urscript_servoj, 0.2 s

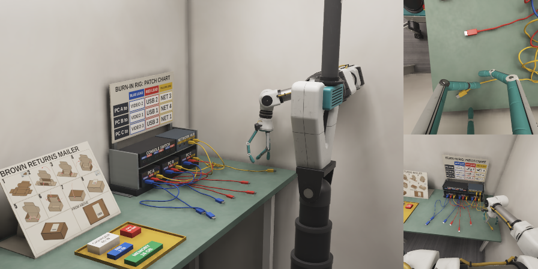R joints 64 88 -82 110 87 -68 51, 436 -525 69, 7 10 -99, 86 -50 1, 85, tips 0 21 186, 25 14 200, -84 48 200. Torso joints 417. Base. Camera -510 1583 781, 50 -83 -25, -86 -51 0
servoj([1.1236, 1.5392, -1.4231, 1.9114, 1.5188, -1.1845, 0.8915])
rq_move(131)
set_thumb([0.000, 0.021, 0.186])
set_index([0.025, 0.014, 0.200])
set_middle([-0.084, 0.048, 0.200])
set_torso([0.417])
set_base([0.000, 0.000, 0.0000])

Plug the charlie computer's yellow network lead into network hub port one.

servoj([1.1304, 1.5474, -1.4134, 1.9017, 1.5332, -1.2011, 0.8712])
set_index([0.025, 0.015, 0.199])
set_middle([-0.083, 0.048, 0.200])
set_base([0.000, 0.000, 0.0002])
